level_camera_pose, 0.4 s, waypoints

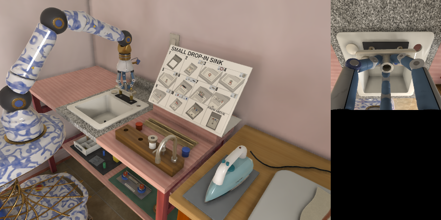R -183 525 1125, 0 100 -1, 32 -1 -95, 19, tips 0 -16 145, 16 9 146, -16 9 147. Base. Camera 1340, 3 51 86, 100 -6 0
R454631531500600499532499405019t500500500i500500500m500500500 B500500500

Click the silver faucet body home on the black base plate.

R454633532500600498531498405004t500519489i470487479m530485479
